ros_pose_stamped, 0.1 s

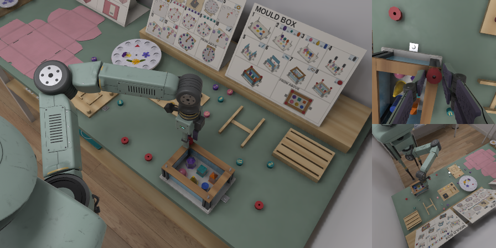R 641 -99 100, 0 0 -100, 100 -1 0, 32. Base. Camera 133 -368 987, 51 28 -81, 48 -88 0
pose: {position: {x: 0.6405, y: -0.0986, z: 0.1002}, orientation: {x: 0.712, y: 0.702, z: 0.000, w: 0.001}}
gripper: {position: 0.0315}
base: {forward: 0.0000, left: 0.0000, turn_left: 0.000}

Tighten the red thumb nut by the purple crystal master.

pose: {position: {x: 0.6408, y: -0.0984, z: 0.1004}, orientation: {x: 0.713, y: 0.702, z: 0.000, w: 0.001}}
gripper: {position: 0.0000}
base: {forward: 0.0000, left: -0.0001, turn_left: 0.000}
